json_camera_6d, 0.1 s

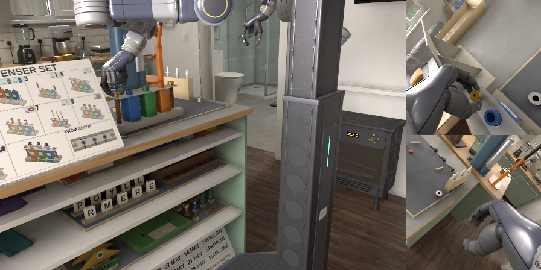R 221 -417 1546, 3 95 31, -87 -13 48, 34, tips 15 22 124, 24 72 126, 6 71 125, -10 40 66, -21 39 59. L -292 -147 1159, 3 95 32, 84 -19 50, 18, tips 15 -31 124, 24 -64 125, 6 -65 124, -10 -40 65, -21 -39 58. Base. Camera 1247, -3 -95 -32
{"right": {"position": [0.221, -0.417, 1.546], "rotation": [-0.493, 0.289, -0.820, -0.869, -0.129, 0.477], "gripper": 0.034, "thumb": [0.015, 0.022, 0.124], "index": [0.024, 0.072, 0.126], "middle": [0.006, 0.071, 0.125], "ring": [-0.010, 0.040, 0.066], "little": [-0.021, 0.039, 0.059]}, "left": {"position": [-0.292, -0.147, 1.159], "rotation": [-0.534, -0.251, 0.807, 0.845, -0.195, 0.498], "gripper": 0.018, "thumb": [0.015, -0.031, 0.124], "index": [0.024, -0.064, 0.125], "middle": [0.006, -0.065, 0.124], "ring": [-0.010, -0.040, 0.065], "little": [-0.021, -0.039, 0.058]}, "base": [0.000, 0.000, 0.000]}

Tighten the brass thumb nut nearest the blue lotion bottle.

{"right": {"position": [0.222, -0.417, 1.546], "rotation": [-0.493, 0.288, -0.821, -0.869, -0.130, 0.477], "gripper": 0.034, "thumb": [0.015, 0.022, 0.124], "index": [0.024, 0.072, 0.126], "middle": [0.006, 0.071, 0.125], "ring": [-0.010, 0.040, 0.066], "little": [-0.021, 0.039, 0.058]}, "left": {"position": [-0.293, -0.146, 1.158], "rotation": [-0.222, -0.301, 0.927, 0.974, -0.100, 0.201], "gripper": 0.002, "thumb": [0.017, -0.051, 0.116], "index": [0.022, -0.051, 0.121], "middle": [0.006, -0.055, 0.120], "ring": [-0.010, -0.040, 0.062], "little": [-0.020, -0.039, 0.055]}, "base": [0.000, 0.000, 0.000]}
